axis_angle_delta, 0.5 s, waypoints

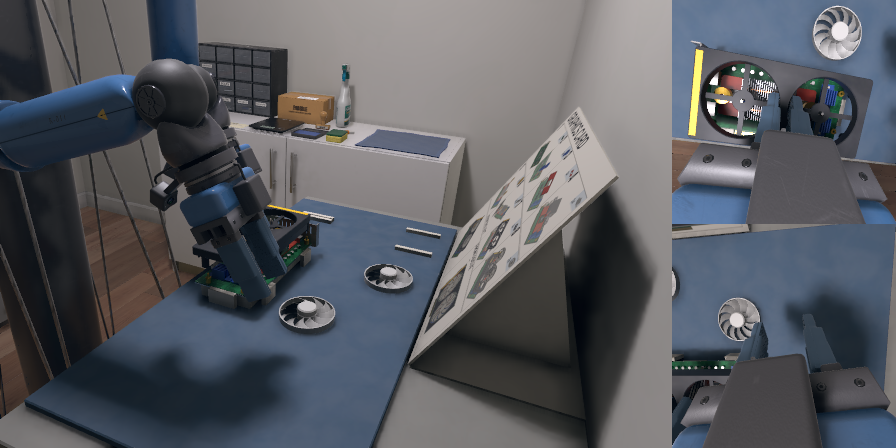R 498 -162 969, 47 6 -88, 13 -99 0, 43. L 387 3 945, 49 0 -87, 0 -100 0, 14. Base. Camera 738 -577 1253, -32 86 -41, 93 37 6

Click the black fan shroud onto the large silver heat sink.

left position: 0.0 0.3 -0.7; rotation: 0.25 -0.45 0.86 0.4; gripper: 0.0
base: 0.0 0.0 0.0
